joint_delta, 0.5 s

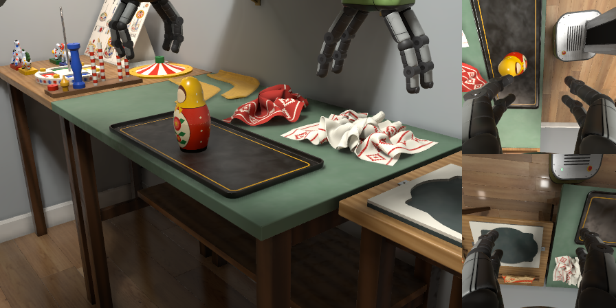R joints 21 -13 79 46 121 147 10, 480 -351 235, 0 0 -100, 0 100 0, 126, tips 18 -74 147, 18 74 147, -18 74 147, -18 -74 147. L joints -14 -33 79 72 105 165 112, 413 113 233, 0 0 -100, -99 11 0, 82, tips 18 49 147, 18 -49 147, -18 -49 147, -18 49 147. Torso joints 798. Camera -162 -755 399, 63 69 -36, 73 -68 -3

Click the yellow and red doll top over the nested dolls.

R500499500501500500500500 L499495502502500500501499t501500500i500500500m500500500r500500500
